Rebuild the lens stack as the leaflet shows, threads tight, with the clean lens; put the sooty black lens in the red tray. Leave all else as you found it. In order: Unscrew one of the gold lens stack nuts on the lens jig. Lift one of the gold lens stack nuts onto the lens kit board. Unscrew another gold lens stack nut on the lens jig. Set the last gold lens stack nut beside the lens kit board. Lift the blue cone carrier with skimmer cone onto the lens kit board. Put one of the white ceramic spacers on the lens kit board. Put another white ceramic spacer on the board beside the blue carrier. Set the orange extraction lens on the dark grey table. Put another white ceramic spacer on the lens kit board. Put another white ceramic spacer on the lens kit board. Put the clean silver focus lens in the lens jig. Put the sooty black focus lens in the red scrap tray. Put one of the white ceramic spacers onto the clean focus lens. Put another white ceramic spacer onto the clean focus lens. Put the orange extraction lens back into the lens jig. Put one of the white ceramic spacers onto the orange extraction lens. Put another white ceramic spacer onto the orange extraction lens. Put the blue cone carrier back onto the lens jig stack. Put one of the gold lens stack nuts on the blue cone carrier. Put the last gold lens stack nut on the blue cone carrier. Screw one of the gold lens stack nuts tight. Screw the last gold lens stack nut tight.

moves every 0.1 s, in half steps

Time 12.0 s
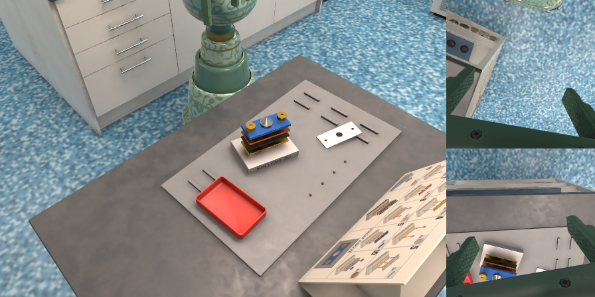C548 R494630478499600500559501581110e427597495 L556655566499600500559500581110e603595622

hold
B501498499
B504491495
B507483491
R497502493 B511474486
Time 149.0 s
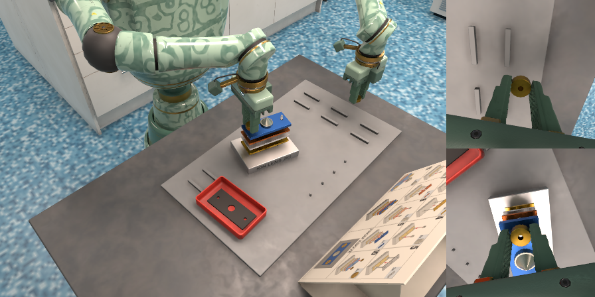C548 R510669413500600500464500593024e438607408 L586682453501600500576500565024e581612524

R500502500501618501500 L449446484500418503500
R500502500501620501500 L447444482500418500500
R500502500501620501500 L447446482500418500500
R500502500500620500500 L447448482499416501500
R500502500500618500500 L446450481499418501500
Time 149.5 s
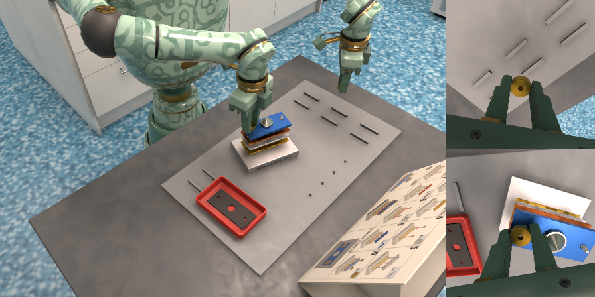C548 R510669413500600500568500573024e440599409 L572668449500600499509501600024e580601521

R500502500501620501500 L446450481500420500500
R500502500501618501500 L453460485500434500500e486454478
R500502500500602500510 L466472489499450501500e488464483
R500502500500520500506 L482486496500472503500
R500502500500432500500
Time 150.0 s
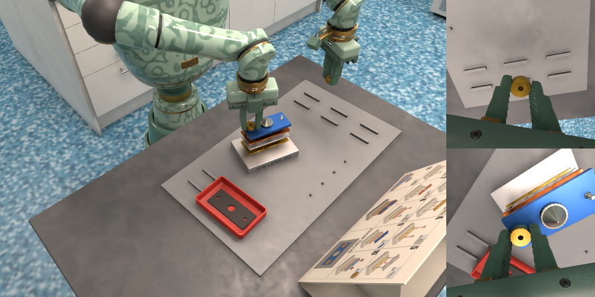C548 R510669413500600500598500519024e441593411 L563660446500600500464500593024e577591516

R500500500500388500500 L499500499500498500500
R500500500499378499500
R500500500499376499500
R500498500499380499500
R500498500500380500500
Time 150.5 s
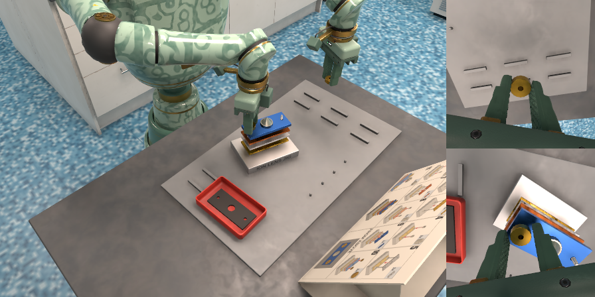C548 R510669413500600500525500597030e439602409 L563660446500600500463500593024e577591516

R499498501500380500500
R499498501499380499500
R499498501499382499500e499524499
R500500500499382499500
R501500501499380499500
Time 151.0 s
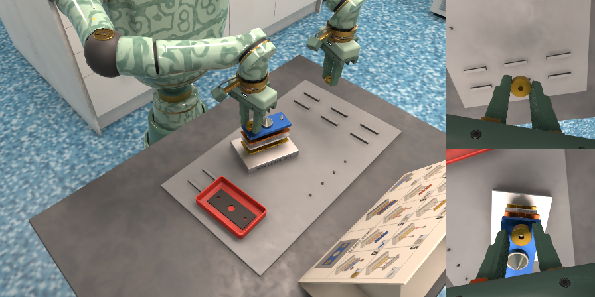C548 R510669413500600500423500564030e438610408 L563660446500600500463500593024e577591516

R499500501499380499500
R499498501499382501500
R499498501499382501500
R501498501499382499500
R500500500500380497500
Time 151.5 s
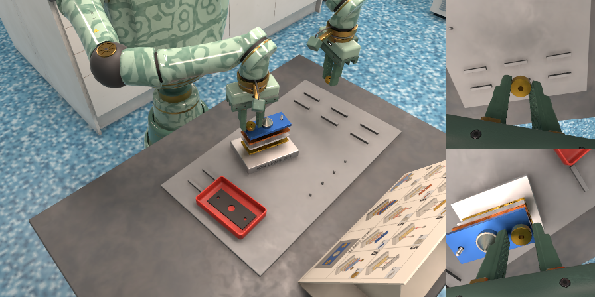C548 R511669413500600500405500470030e439618409 L563660446500600500463500593024e577591516

R499500501500380500500
R499498501499380499500
R500498500499380499500
R500498500499382499500
R499498501500382500500
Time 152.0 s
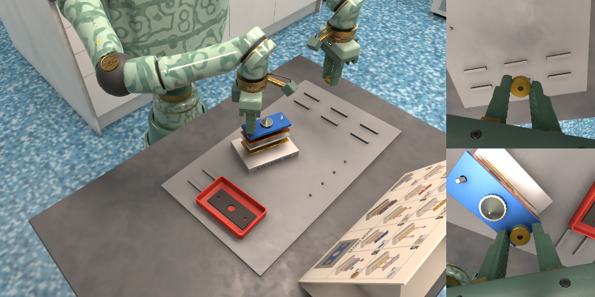C548 R511669413500600500486500401030e439625411 L563660446500600500463500593024e577591516

R499500501500380500500
R499500501500388500500
R499500501499432499500
R500498500499476499500
hold
